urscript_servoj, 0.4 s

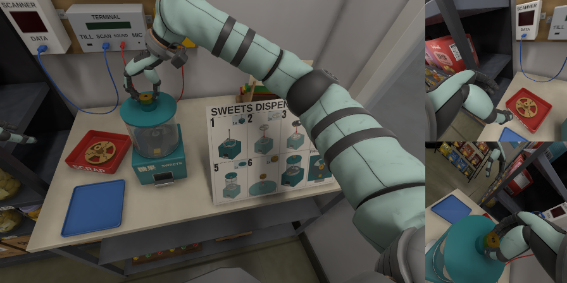R joints 86 37 -47 80 117 -91 12, 549 -11 285, 0 -1 -100, 29 96 -1, 24, tips 11 21 104, 18 59 105, 3 57 104. L joints 54 73 -29 132 85 -112 154, 500 239 279, 40 -41 -82, -70 -71 1, 46, tips 13 -10 105, 18 -68 105, 3 -69 105. Torso joints 244. Base. Head -19 42. Camera 138 -27 567, 61 -24 -75, -32 -95 4
servoj([1.4980, 0.6495, -0.8136, 1.4035, 2.0507, -1.5956, 0.2060]) # right
rq_move(178) # right
set_thumb([0.011, 0.021, 0.104]) # right
set_index([0.018, 0.059, 0.105]) # right
set_middle([0.003, 0.057, 0.104]) # right
servoj([0.9460, 1.2674, -0.4976, 2.3076, 1.4779, -1.9480, 2.6954]) # left
rq_move(109) # left
set_thumb([0.013, -0.010, 0.105]) # left
set_index([0.018, -0.068, 0.105]) # left
set_middle([0.003, -0.069, 0.105]) # left
set_torso([0.244])
set_base([0.000, 0.000, 0.0000])
set_head([-0.3319, 0.7328])

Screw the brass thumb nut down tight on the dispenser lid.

servoj([1.6248, 0.7384, -1.0425, 1.6567, 1.6742, -1.5647, 1.2113]) # right
rq_move(227) # right
set_thumb([0.015, 0.041, 0.098]) # right
set_index([0.017, 0.043, 0.101]) # right
set_middle([0.003, 0.051, 0.102]) # right
servoj([0.9471, 1.2687, -0.4967, 2.3073, 1.4798, -1.9484, 2.6953]) # left
set_base([0.000, 0.000, -0.0001])
set_head([-0.3291, 0.7330])
